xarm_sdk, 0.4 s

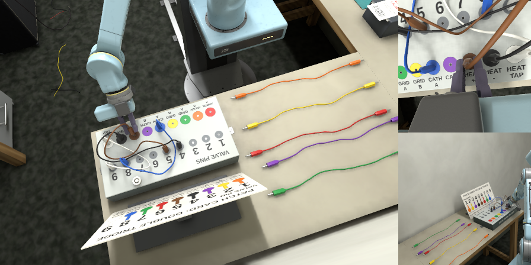R 481 -439 95, 62 1 -79, 0 -100 -1, 13. Camera 871 -313 780, -42 7 -91, 30 95 -7
arm.set_servo_cartesian([481.1, -439.4, 95.2, -179.5, -38.0, -0.2])
arm.set_gripper_position(157)

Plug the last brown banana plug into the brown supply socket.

arm.set_servo_cartesian([480.6, -439.7, 89.3, -179.6, -38.0, -0.2])
arm.set_gripper_position(79)
